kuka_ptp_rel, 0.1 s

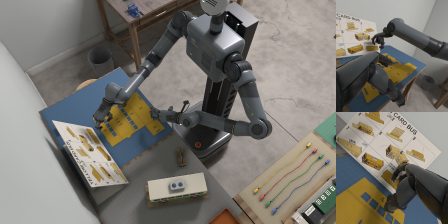R joints 37 12 -24 76 13 -60 21, 725 -94 96, 14 6 -99, 97 21 15, 27, tips 17 17 108, 27 76 109, 6 44 75, -13 40 67. L joints 21 72 -65 130 18 -5 88, 409 25 119, -20 -76 -62, -92 36 -14, 96, tips 17 13 122, 29 -106 123, 6 -107 125, -18 -107 121. Torso joints 697. Base. Camera 815 711 1430, -28 -43 -86, -82 57 -2

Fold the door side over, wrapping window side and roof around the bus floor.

R: PTP_REL {A1 2.35, A2 0.04, A3 -1.95, A4 -3.11, A5 0.63, A6 -0.93, A7 3.26}
R: GRIP(26.8)
L: PTP_REL {A1 0.42, A2 -1.20, A3 -0.77, A4 -0.56, A5 0.77, A6 -1.65, A7 0.78}
SET_torso({t1 -1.8})
